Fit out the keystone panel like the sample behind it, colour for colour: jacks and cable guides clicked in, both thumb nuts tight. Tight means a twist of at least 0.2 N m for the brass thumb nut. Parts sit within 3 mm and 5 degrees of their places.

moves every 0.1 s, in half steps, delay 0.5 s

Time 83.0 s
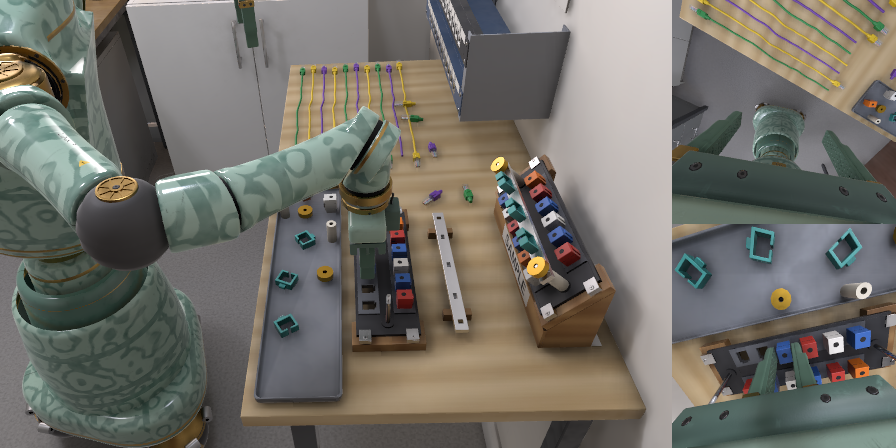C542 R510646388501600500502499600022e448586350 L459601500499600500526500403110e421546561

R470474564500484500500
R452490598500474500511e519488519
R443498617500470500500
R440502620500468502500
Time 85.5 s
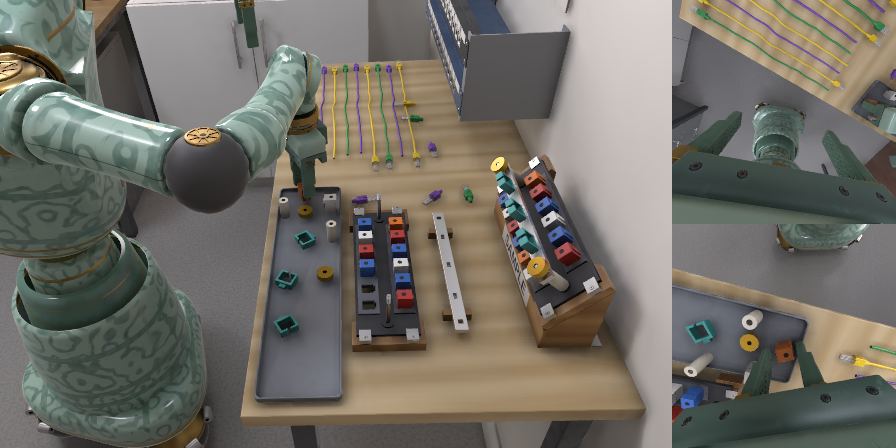C542 R485648440500600500456500590033e464587371 L459601500499600500526500403110e421546561

hold
hold
hold
R498486500
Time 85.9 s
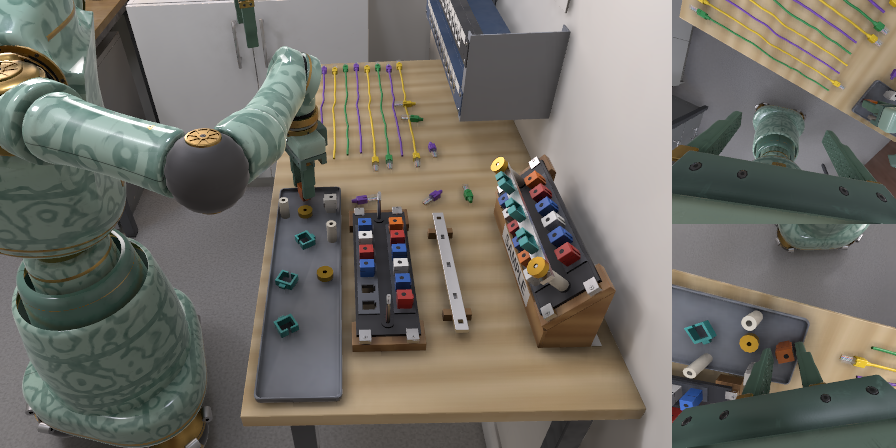C542 R485648440500600500456500590022e464587371 L459601500499600500526500403110e421546561

R501470494500498500500
R513448472500486500500
R525436443500470500500
R536450411500452500500
R546476388500442500500
R552492379498436500500
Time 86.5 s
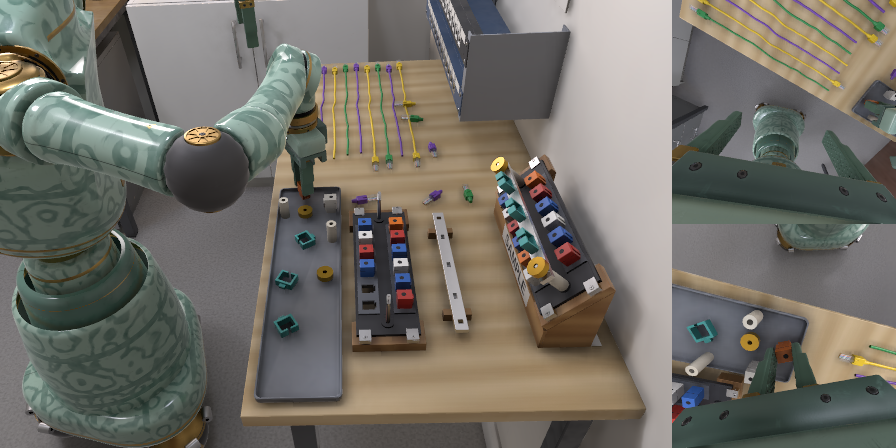C542 R485647440500600500456500590022e464587371 L459601500499600500526500403110e421546561

R552498377498434500500
R550500378498434500500
R550500378500436500500
R549502384500440500500
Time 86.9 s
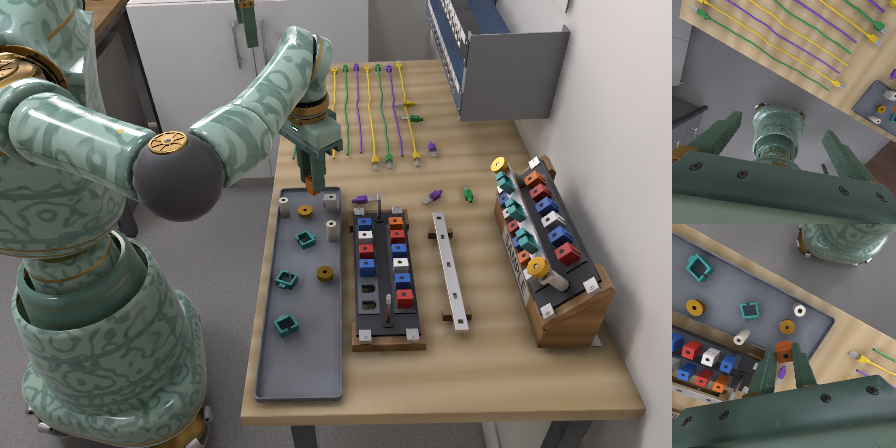C542 R491636426501600501433500575022e459583363 L459601500499600500526500403110e421546561

R545506398498446498500
R529518434498464498500
R513528468498482500500
R504528490
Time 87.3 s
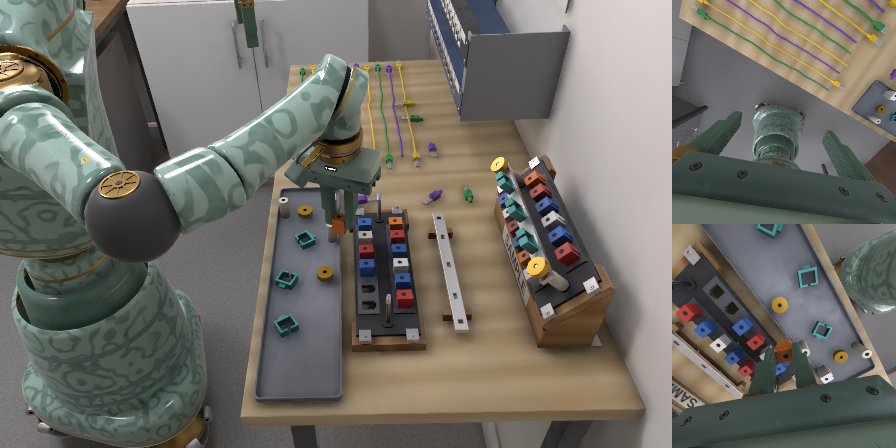C542 R502635400500600501406500535022e450586352 L459601500499600500526500403110e420546561

R500520498
hold
R500502500
hold
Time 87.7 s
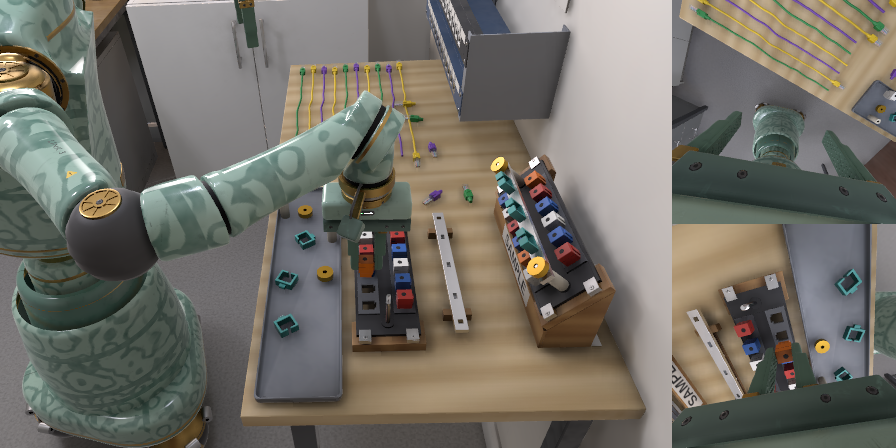C542 R510638381500600501400500503022e446588348 L459601500499600500526500403110e420546561

hold
R498502500
R498504500
R498506500500498500500
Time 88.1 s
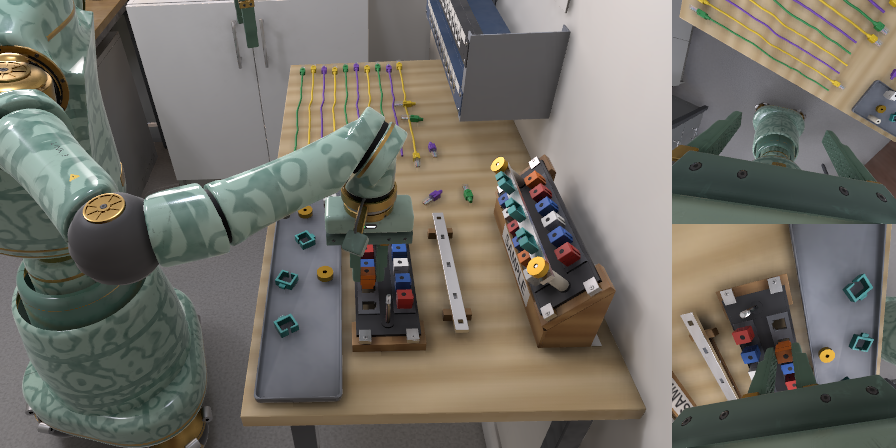C542 R510642380500600500400500502022e445589348 L459601500499600500526500403110e421546561

R498508500
R498510500
R500512500
R498518500
R498524500
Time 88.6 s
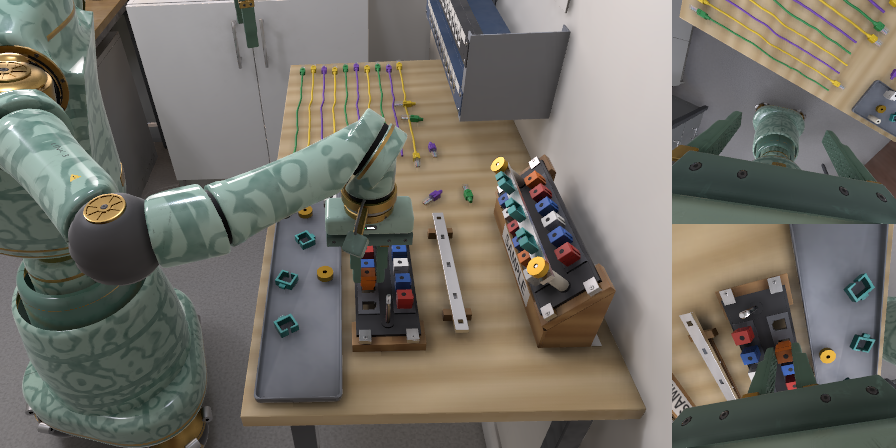C542 R510643380500600500400500502022e445590348 L459601500499600500526500403110e421546561

R498526500500500500500
R498526500
R498522500
R498520500
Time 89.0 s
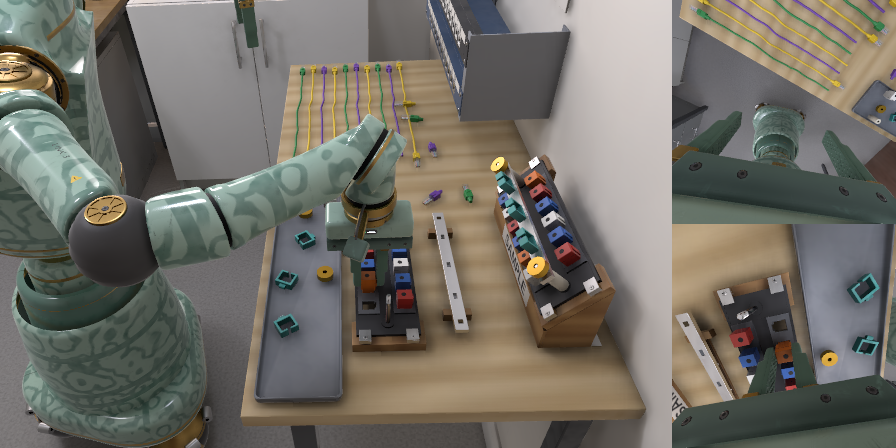C542 R510644380500600500400500501022e445590348 L459601500499600500526500403110e421546561

R498510500
R498500500
R498496500
R498494500
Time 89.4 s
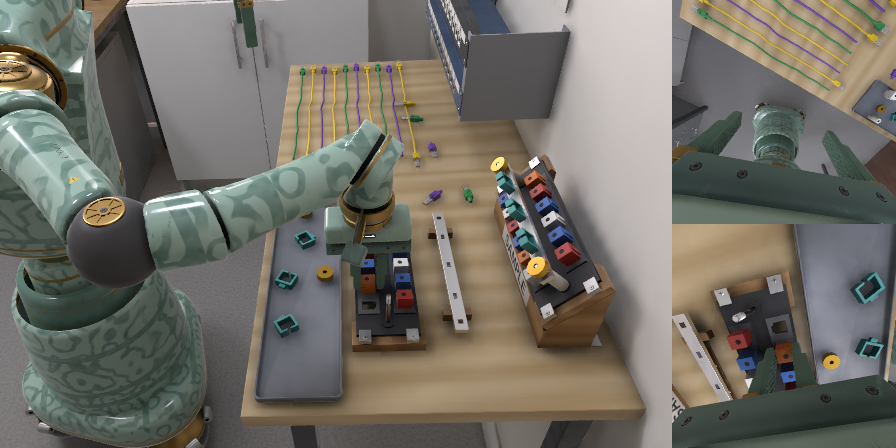C542 R510646380502600500400502501022e445591348 L459601500500600500526500403110e421546561

hold
hold
R498496502500500500510
R498498502500500500507
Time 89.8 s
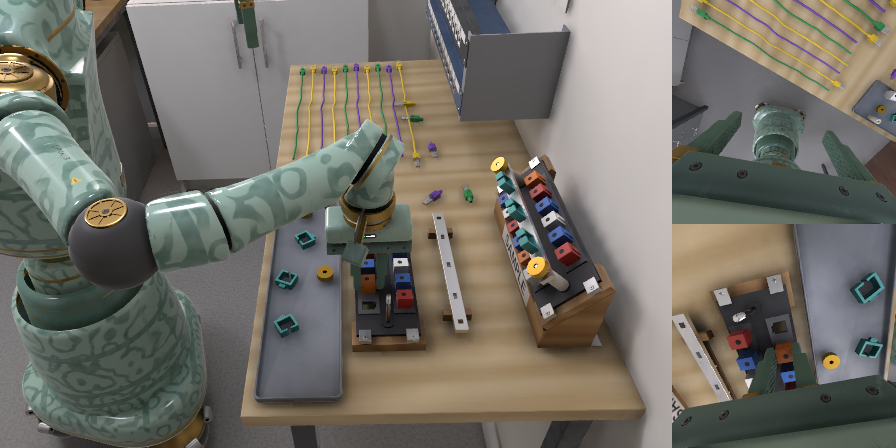C542 R510646380501600500400501501022e445591348 L459602500499600500526500403110e421546561

hold
R500498500
R500488500
R498476502500498500500
R494468515498486500500
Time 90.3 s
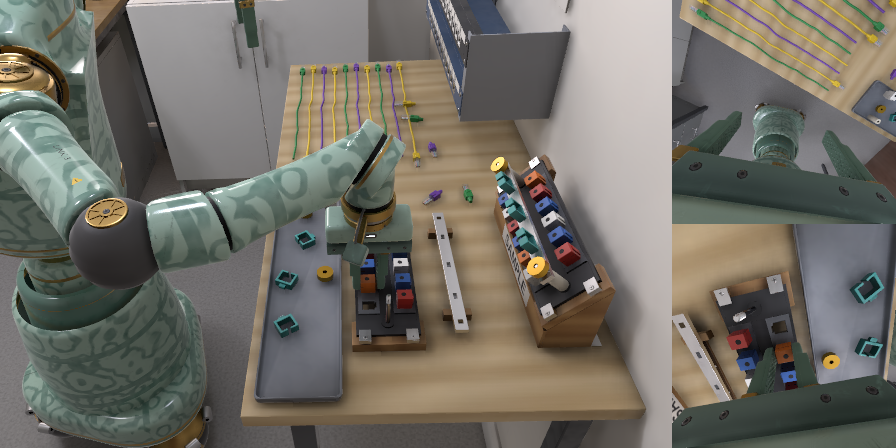C542 R510646381501600500400501501032e445591348 L459601500499600500526500403110e420546561

R490468535500468500497
R481480568500438500500
R473492597500412502500
R468498614500400502500e535506534
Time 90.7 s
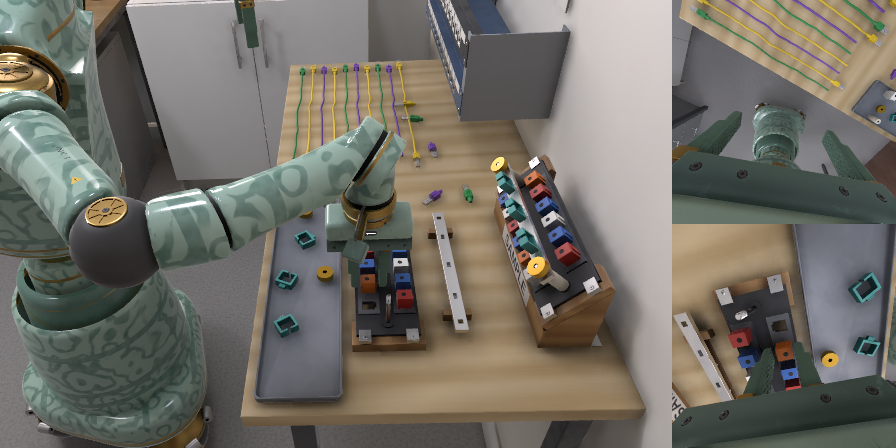C542 R510644381501600500400501501029e445591348 L459601500499600500526500403110e421546561

R469500619500396500500
R469504617502394500500
R468510614502396502500
R470512603502408500500
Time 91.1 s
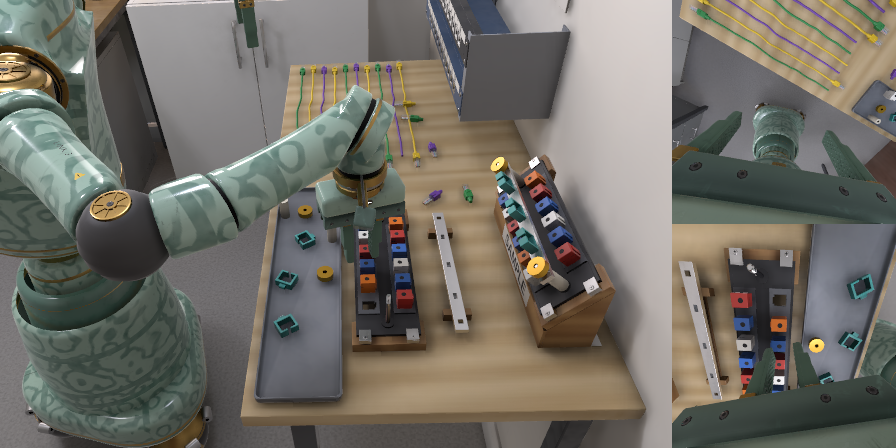C542 R507639391501600500405501467026e447590349 L459601500499600500526500403110e421546561

R475512583500424500500
R486506548500454500500
R495502519502482500500
hold
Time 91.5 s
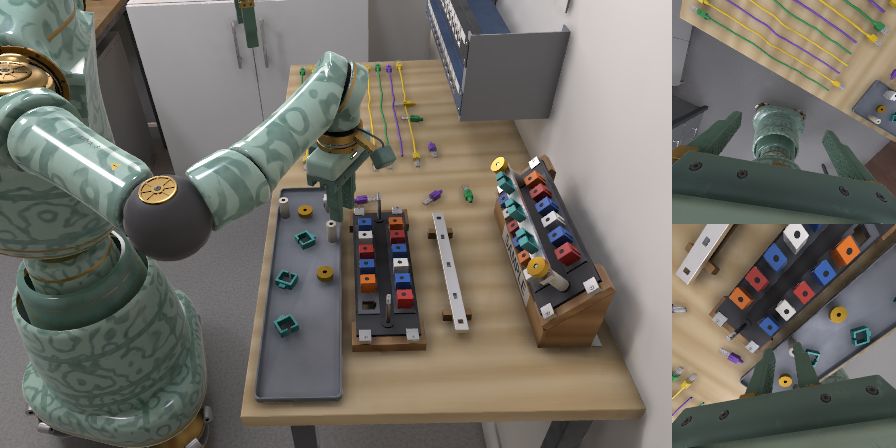C542 R501640416501600500456500410026e455592358 L459601500499600500526500403110e421546561

R498500500
hold
hold
R498504500
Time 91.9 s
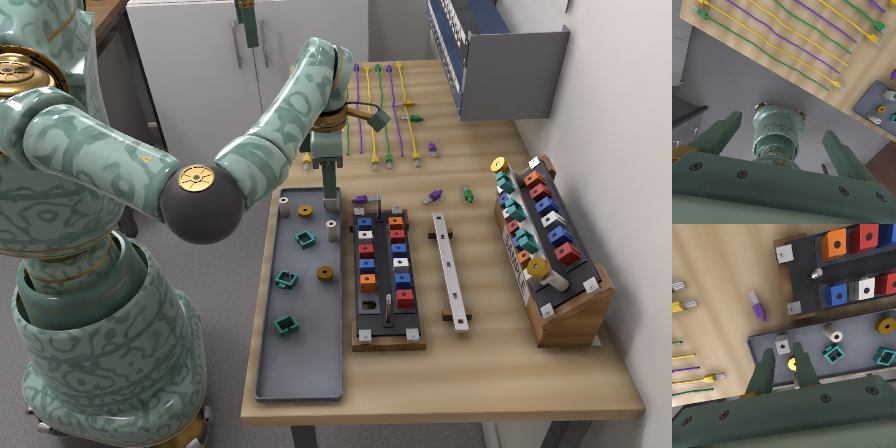C542 R497642431501600500501500400026e462596368 L459601500499600500526500403110e421546561

R498512500498500502500
R498522500
R498528500
R498524500
R498514500
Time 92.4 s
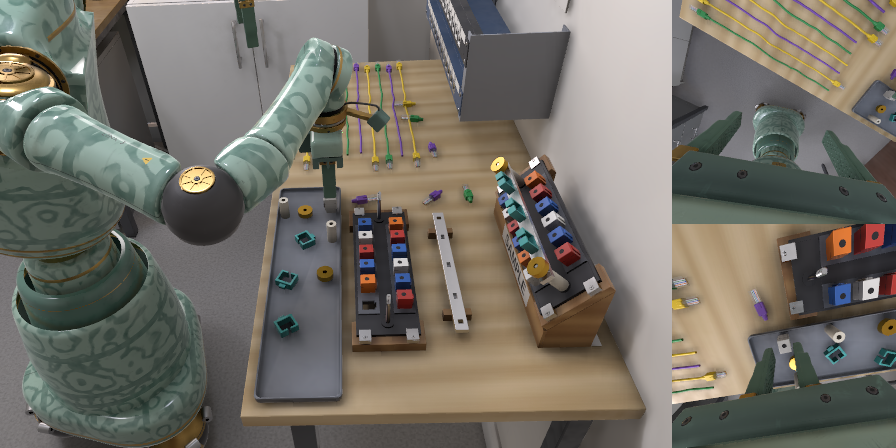C542 R497642432500600501502501400026e462597368 L459601500499600500526500403110e421546561

R500506500
hold
hold
R498498500500500500474
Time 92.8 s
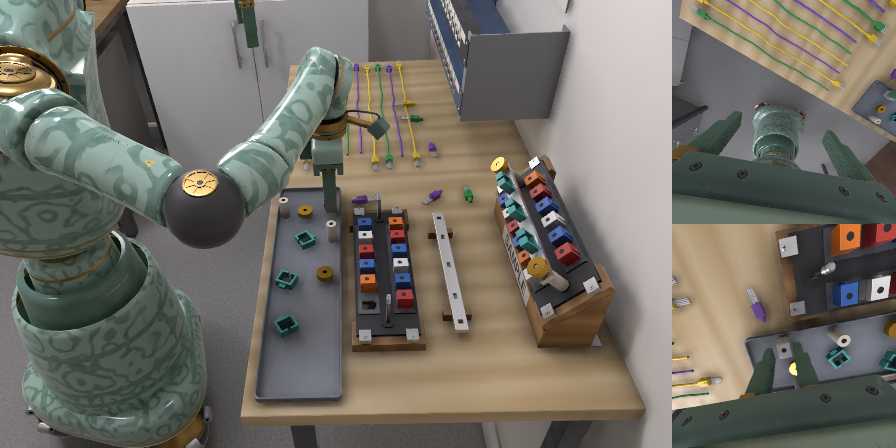C542 R496646432500600499502499400026e462599369 L459601500499600500526500403110e421546561

hold
hold
hold
hold
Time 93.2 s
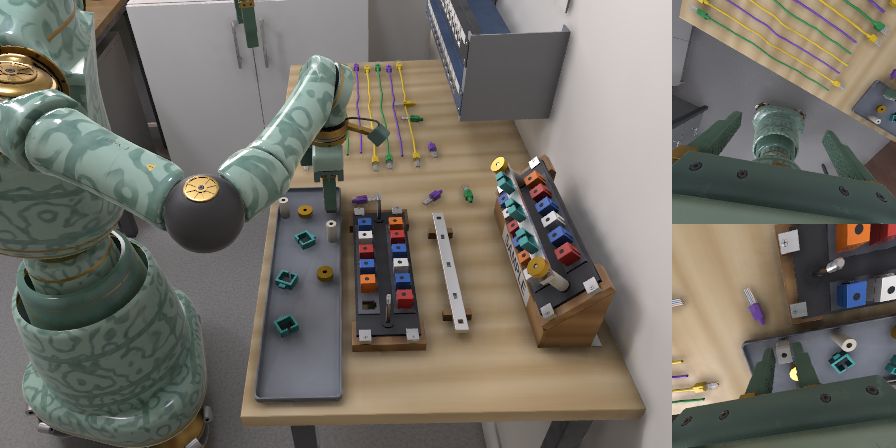C542 R496649431500600500502500400026e461600369 L459601500499600500526500403110e421546561

hold
R498488500
R498472498500504500500
R502450486500522500500
R507436471500544500500
R511448455500570500500
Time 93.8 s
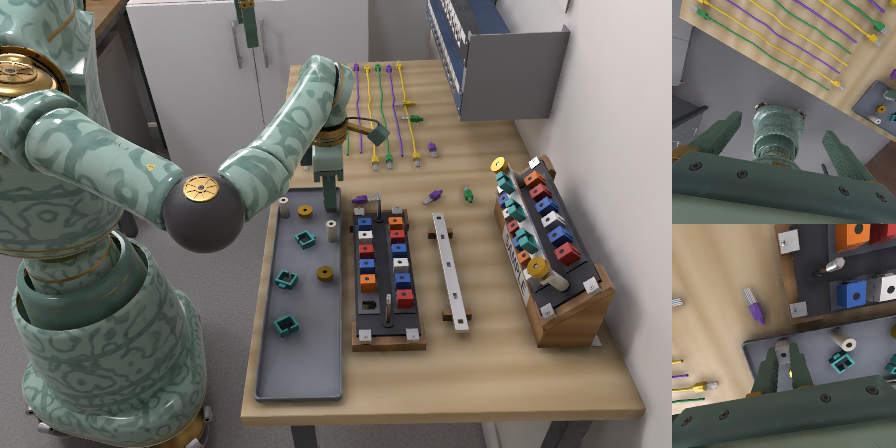C542 R496649431500600500502500400017e461600369 L459601500499600500526500403110e421546561

R513472441500590500500
R514490435500598500500
R512496435498600500500
R512498435498600500500
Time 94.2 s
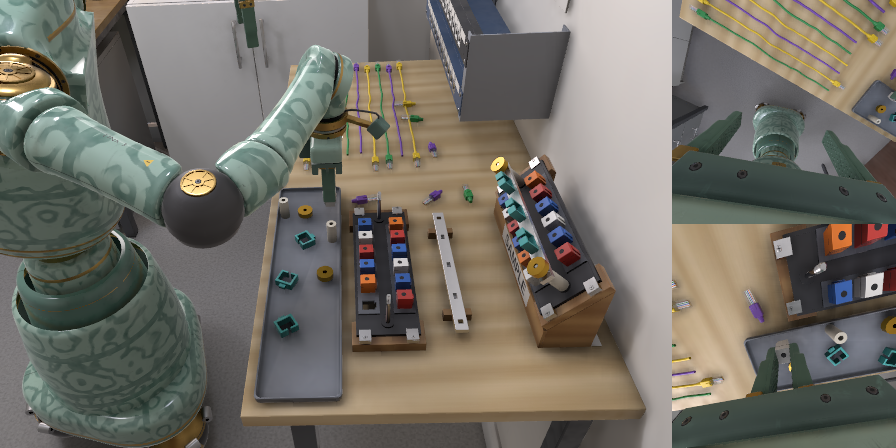C542 R497643430500600500495500400017e461597368 L459601500499600500526500403110e421546561

R514498435498602500500
R515500433498602500500
R514500435500600500500
R514498435500600498500
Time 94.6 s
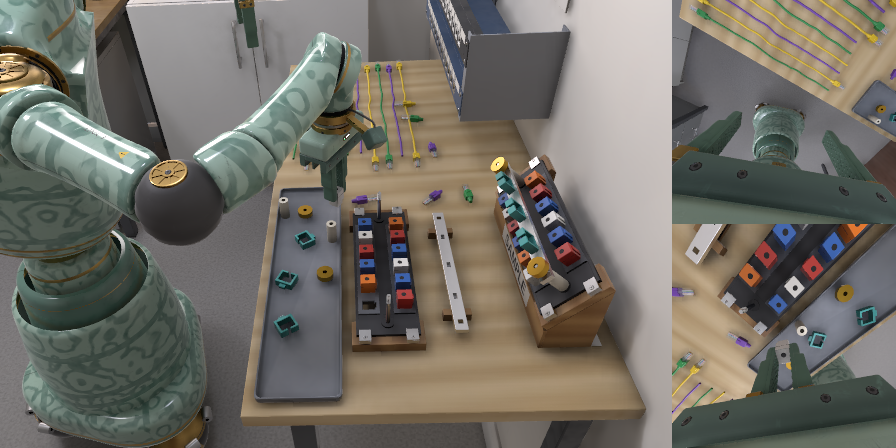C542 R499636419500600501438500421017e457589360 L459601500499600500526500403110e421546561

R514498435498602498500
R514498435498602500500
R514498437500600500500
R514498437498600500500
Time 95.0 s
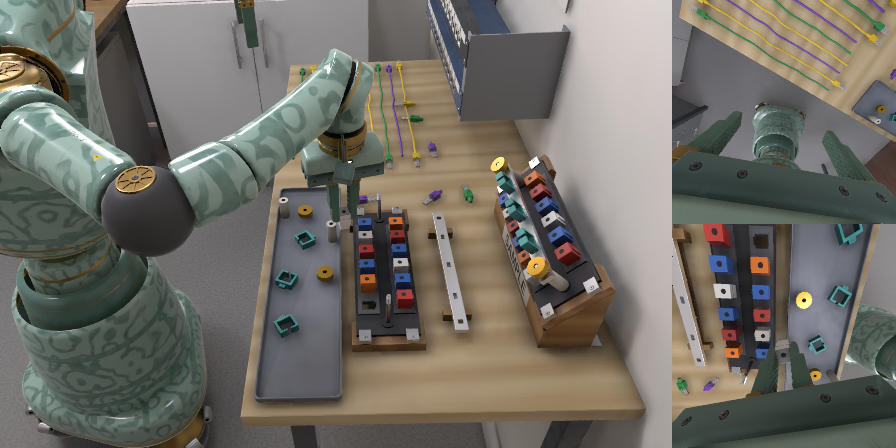C542 R502636405499600500401499485017e452586354 L459601500499600500526500403110e421546561

R512500435498600500500
R511502441498592498500
R510504449498578498500
R507516467500550500500
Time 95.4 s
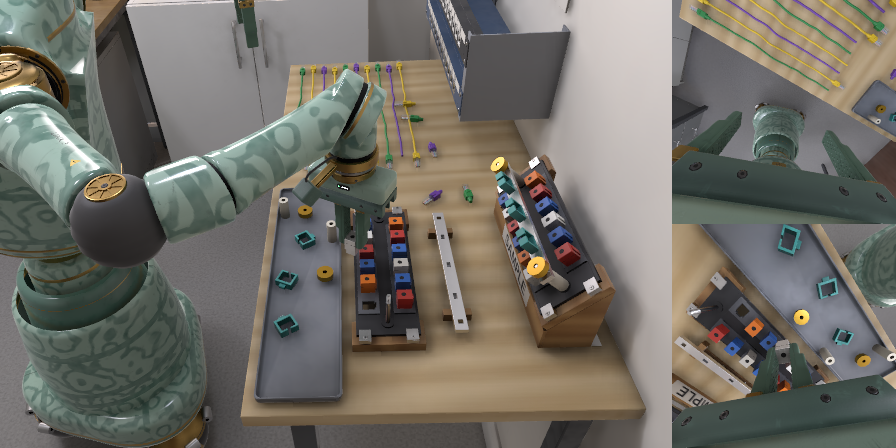C542 R506636391500600500418500557017e447585349 L459601500499600500526500403110e421546561

R502528486500524500500
R501528496
R498518500
hold
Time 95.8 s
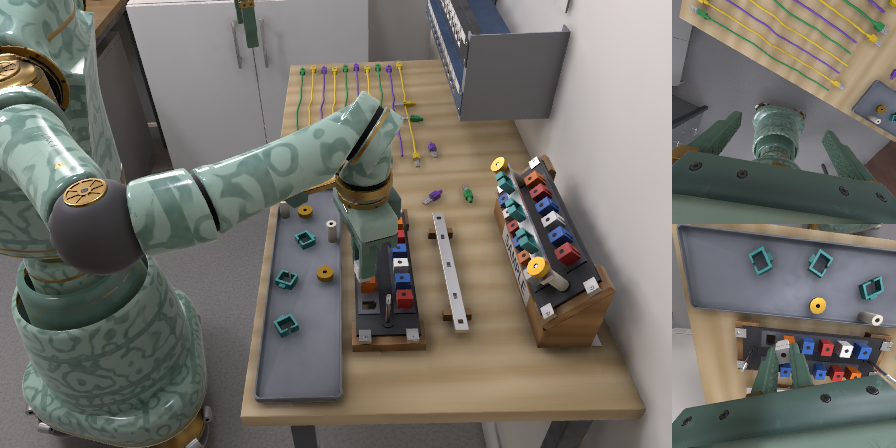C542 R509636377500600500477500597017e443584346 L459601500499600500526500403110e421546561

hold
R500500500
hold
hold
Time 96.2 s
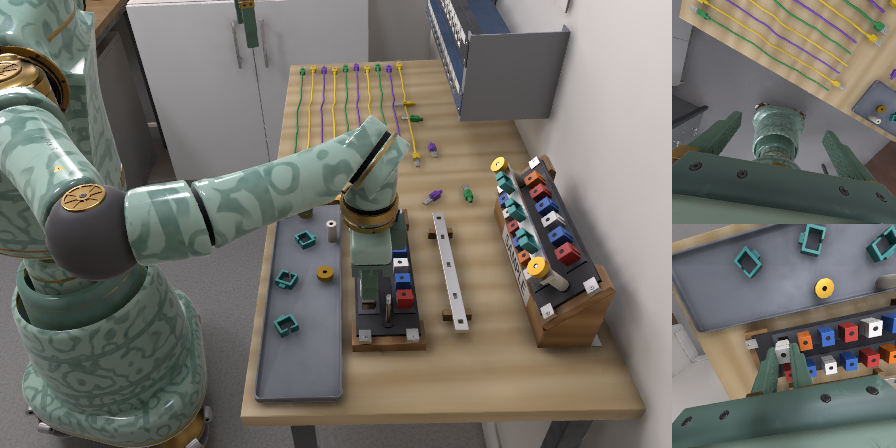C542 R510641373500600500501500600017e443585345 L459601500499600500526500403110e421546561

R498502500500502500500
R500504500
R500506500
R500508502
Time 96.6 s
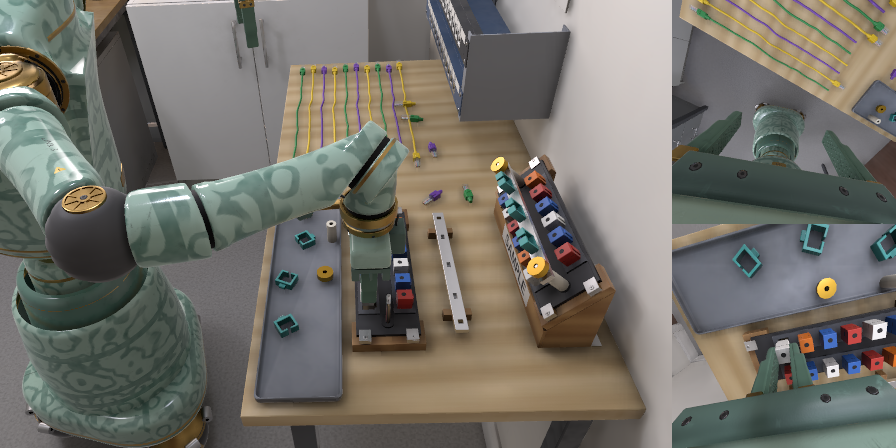C542 R510642373500600500501500600017e443585345 L459601500499600500526500403110e421546561

R498510500
R498512500
R498518500
R498522500
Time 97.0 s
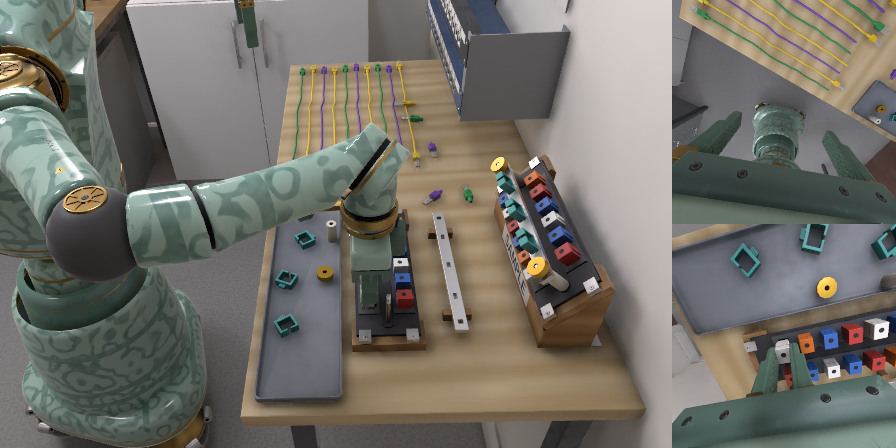C542 R510643373500600500502500600017e443586345 L459601500499600500526500403110e421546561

R498524500
R498524500e504498503
R498522500
R498520500
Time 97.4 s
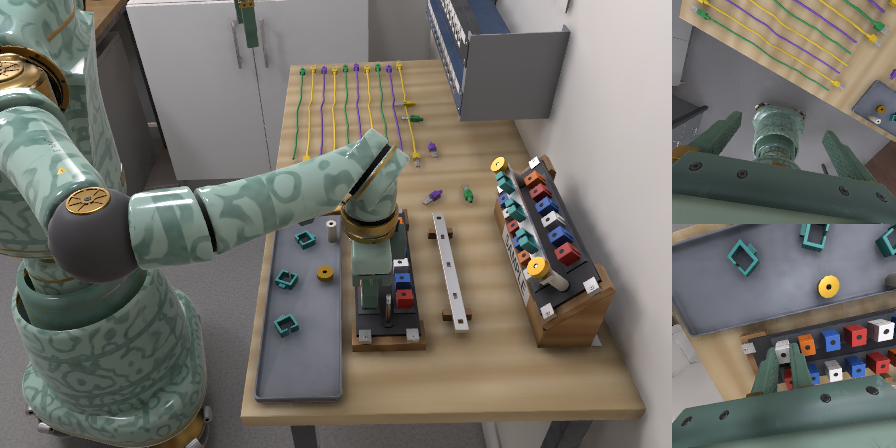C542 R510645373501600500502500600017e443586346 L459601500499600500526500403110e421546561

R498510500
R498500500
R498496500
R498494500
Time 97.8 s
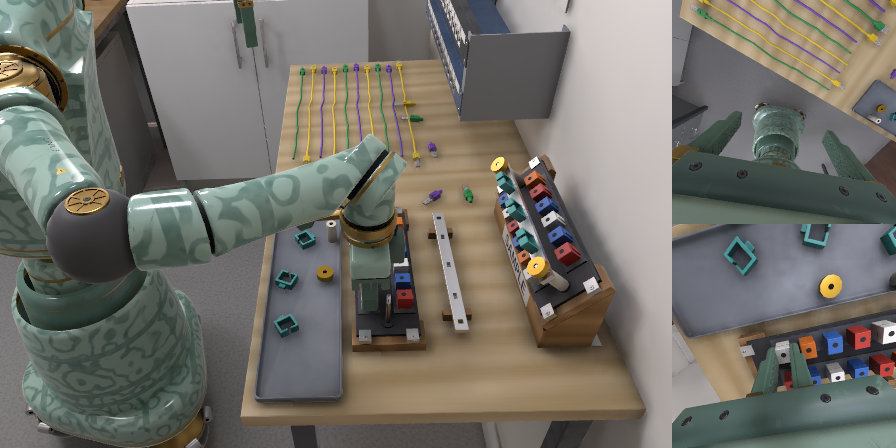C542 R510646373501600500502500600017e443586346 L459601500500600500525500403110e421546561

hold
hold
R498496502500500500510
R498498502500500500505
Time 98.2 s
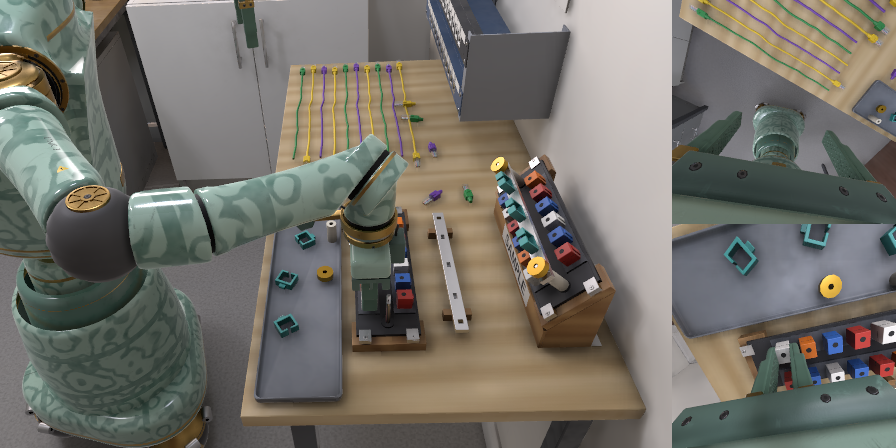C542 R510646373501600500502500600017e443586346 L459602500499600500526500403110e421546561

hold
R498496502
R500486500
R500474502500498500500
R494464511500492500500
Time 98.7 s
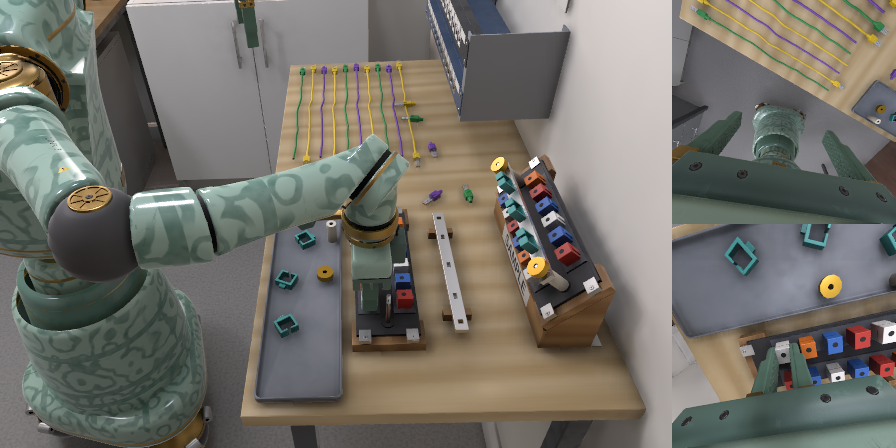C542 R510646373500600500502500600017e443586346 L459601500499600500526500403110e420546561

R487462528500484500500
R477474567500464500500
R466490602500444500504
R459502619500432500500
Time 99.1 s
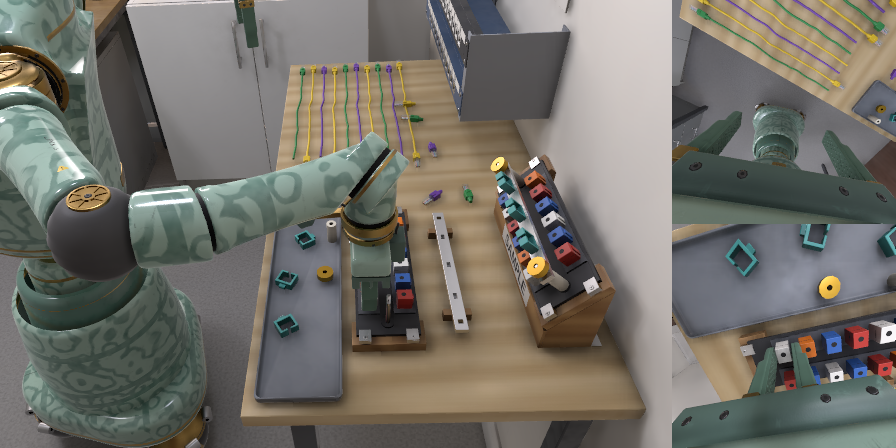C542 R510645373500600500502500600022e443585346 L459601500499600500526500403110e420546561

R458506623500430500500
R462510611500436500500
R467514592502448500500
R479512555502468500500
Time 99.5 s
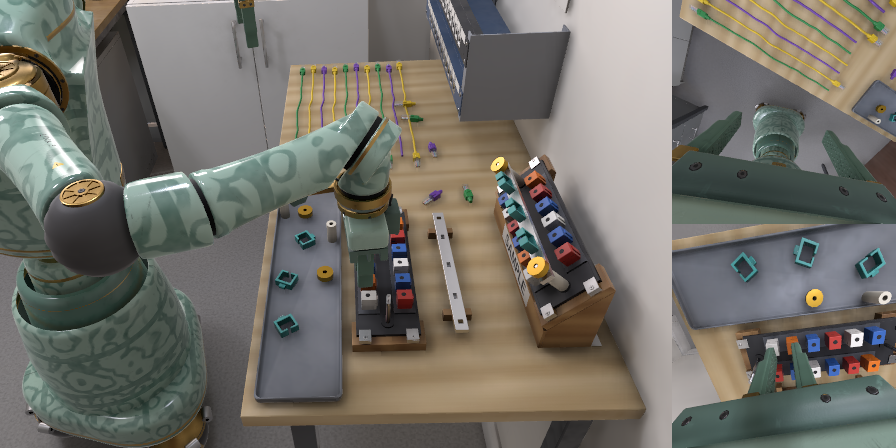C542 R508638380501600500487500599022e443584346 L459601500499600500526500403110e421546561

R492506523
hold
hold
R498500500500500500500
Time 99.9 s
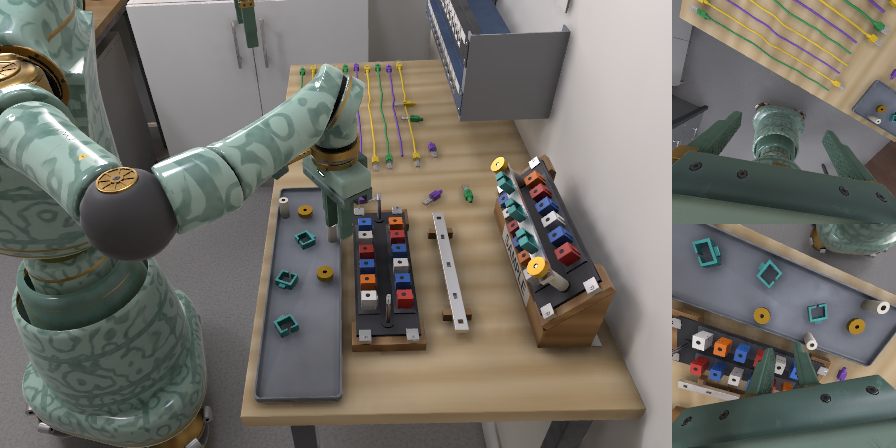C542 R499639405501600500442501581026e450585352 L459601500499600500526500403110e421546561

hold
hold
R500502498
R500506500500500502500
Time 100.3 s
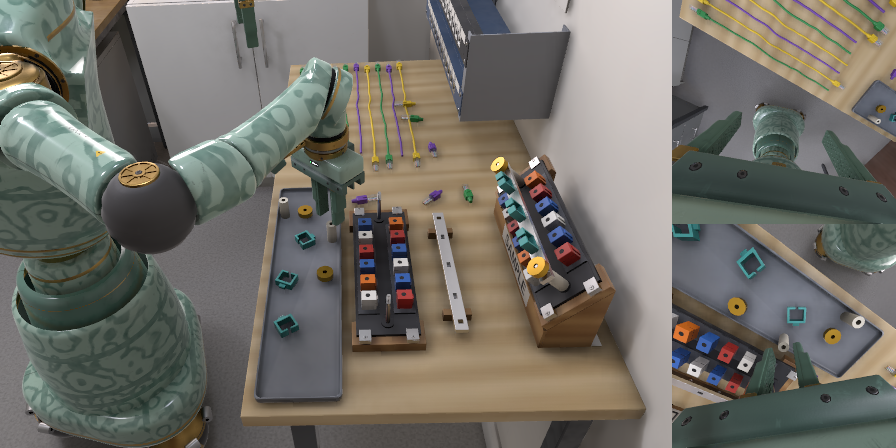C542 R497641413501600500431501572026e453586355 L459601500499600500525500403110e421546561

R500514500
R500520500
R498524500
R498524500
R500518500
R500508500
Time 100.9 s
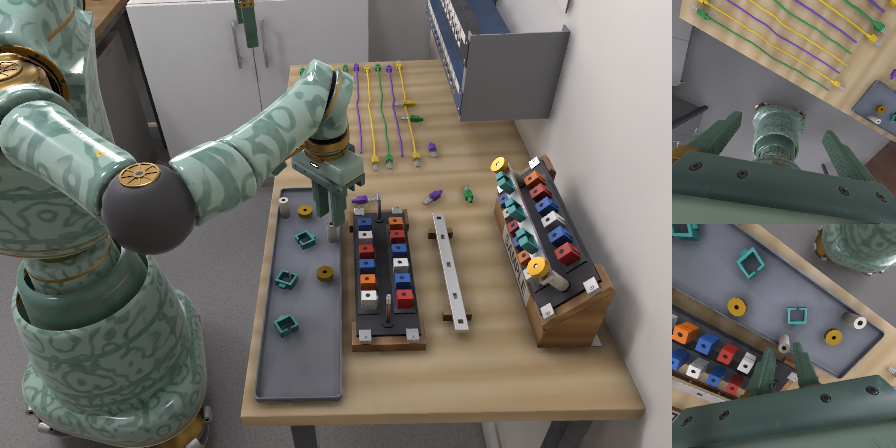C542 R497642413501600500431500572026e453586355 L459601500499600500526500403110e421546561

R498502500
R498500500
R498500500500500500475
hold
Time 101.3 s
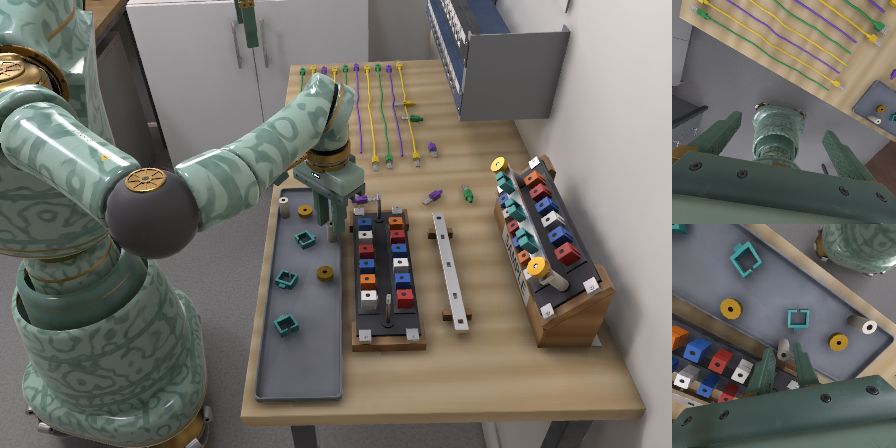C542 R497647413500600500431500572026e453588355 L459601500499600500526500403110e421546561

R500498500
hold
hold
hold
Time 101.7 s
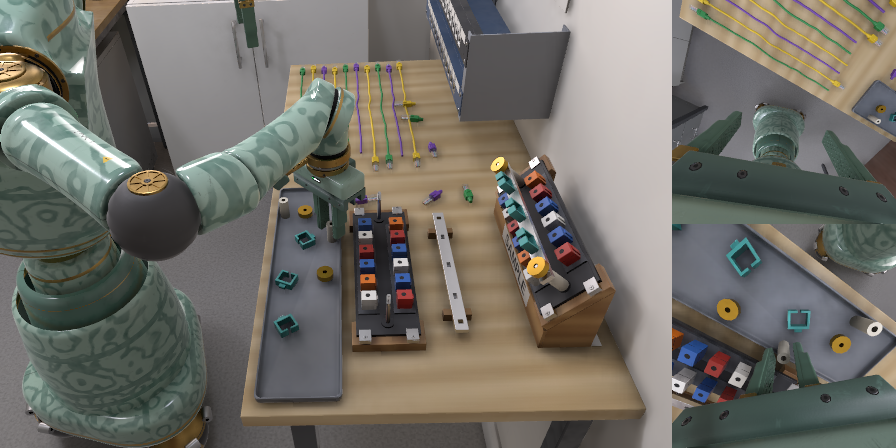C542 R497648413500600500431500572026e453589355 L459601500499600500526500403110e421546561

R500486500
R504470501500496500500
R525440508500478500500
R554414519500460500500e529464535
R581410527500440500500
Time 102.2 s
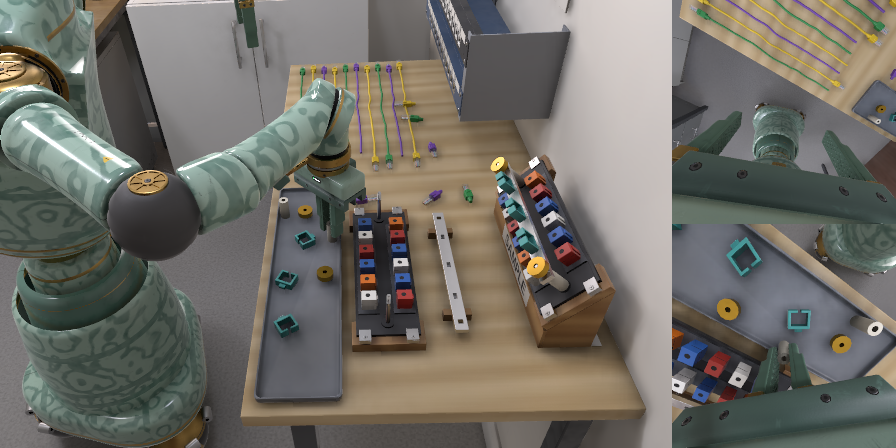C542 R497648413500600500431500572015e453589355 L459601500499600500526500403110e421546561

R590420530500432500500
R563450522500450498500
R531480511498474498500
R510500502
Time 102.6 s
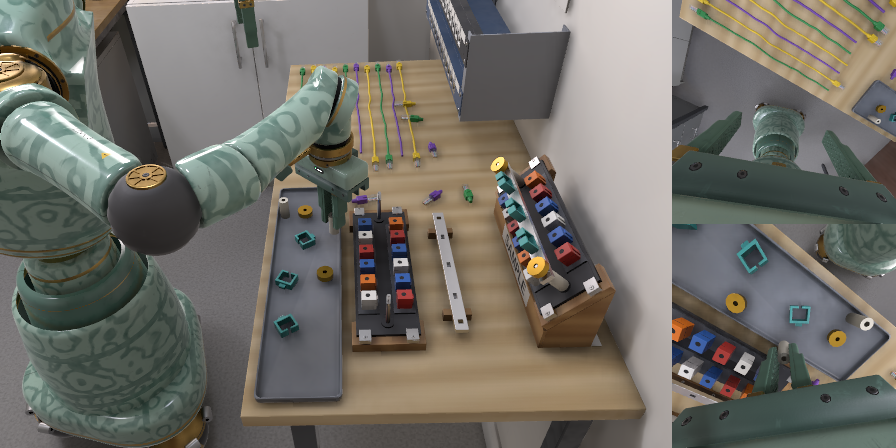C542 R499642413500600500426500567015e454586356 L459601500499600500526500403110e421546561

R502510500500498498500
R500512500
R498508500
hold
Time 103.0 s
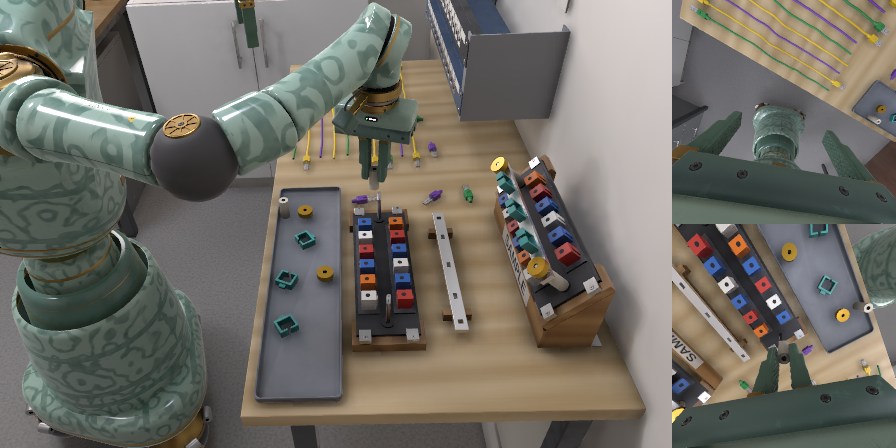C542 R515626419499600501405499531015e463580369 L459602500499600500526500403110e421546561

hold
hold
R498504500
R498510502
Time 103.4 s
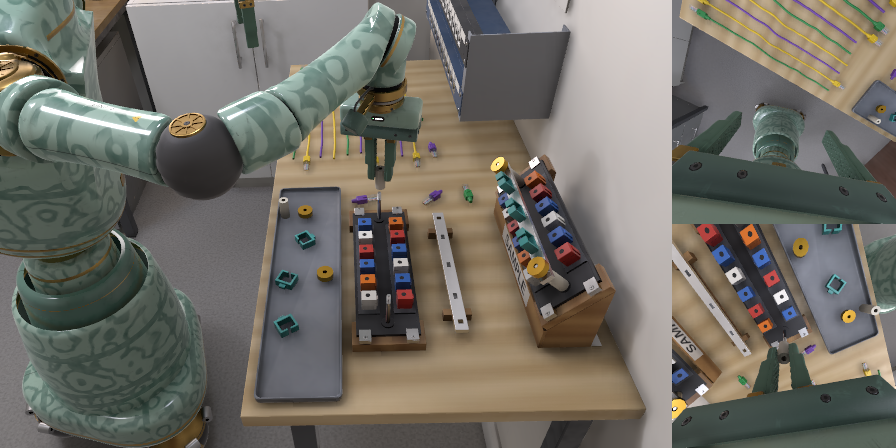C542 R517627419501600500404500527015e464582370 L459601500499600500526500403110e421546561

R498510502
R498508500
R498506500
R498504500
hold
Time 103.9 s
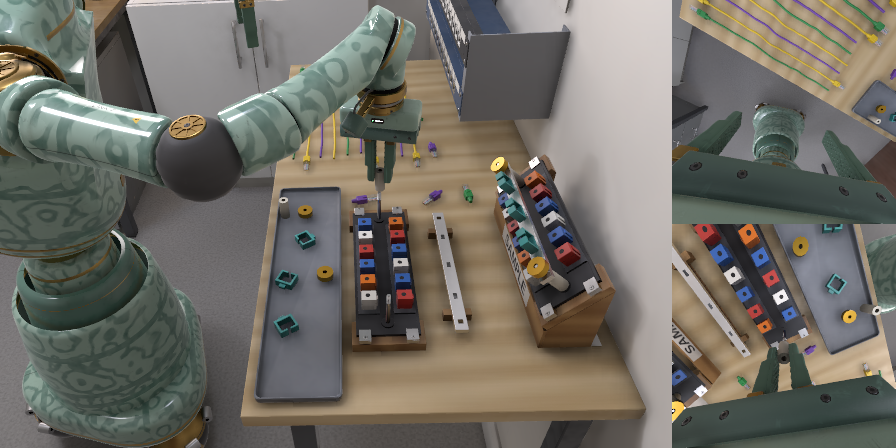C542 R517628419500600501404500527015e464582370 L459601500499600500526500403110e420546561

hold
hold
R500504500
R500512500
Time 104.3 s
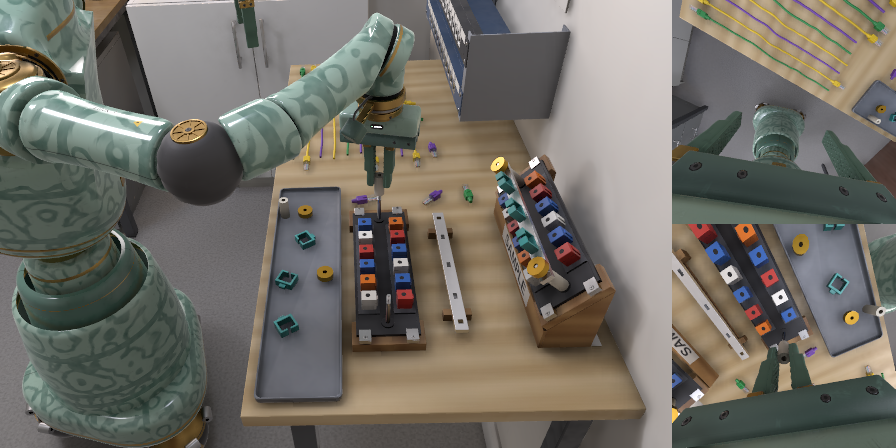C542 R517630419501600500404500527015e464583370 L459601500499600500526500403110e421546561

R498528500
R498542500
R498548502
R498546502
R498534500
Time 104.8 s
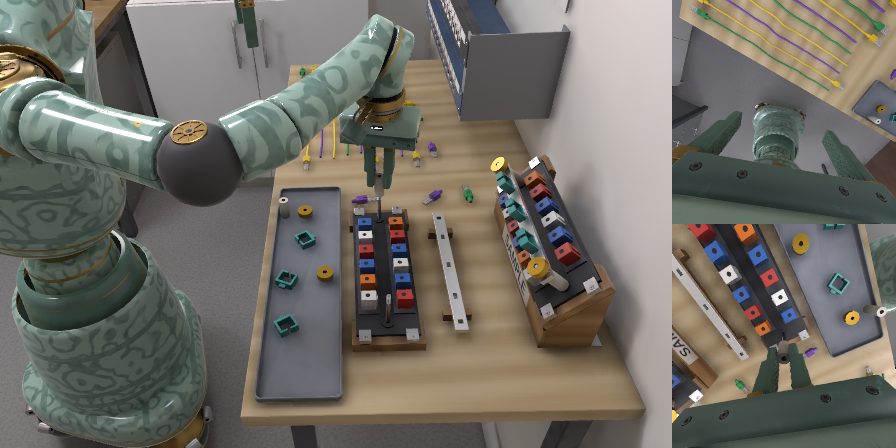C542 R517631419500600501404500527015e464583370 L459601500499600500526500403110e420546561

R498518500
hold
hold
hold
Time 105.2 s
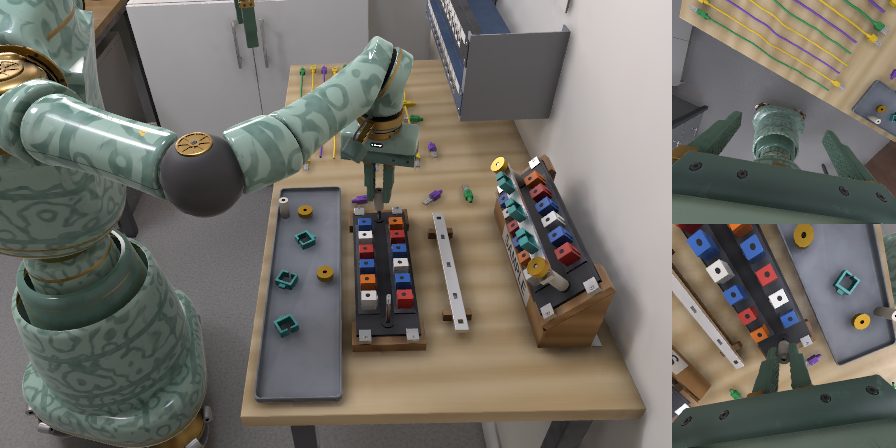C542 R517639419500600500404500527015e463588370 L459601500499600500526500403110e421546561

R498502500500500502510
R498500500500500502507
hold
R500494500
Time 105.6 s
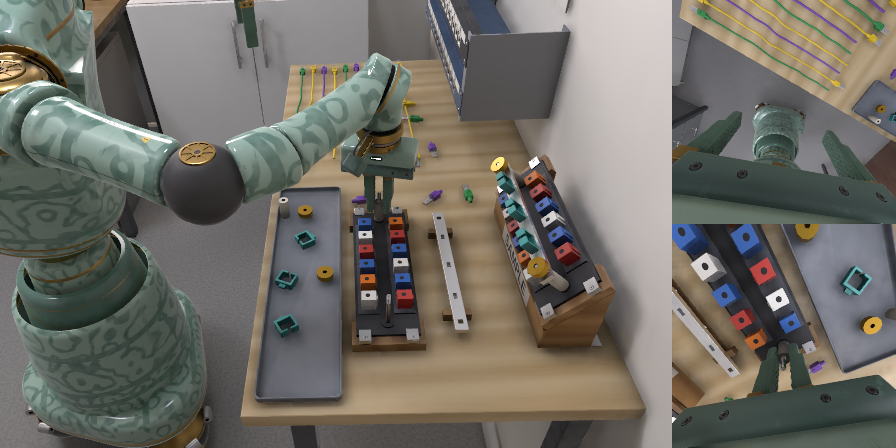C542 R517643419501600500404501527015e463590370 L459601500499600500526500403110e420546561

R500484500
R498472500
R498452500
R494438501500502500500
R475448506500518500500
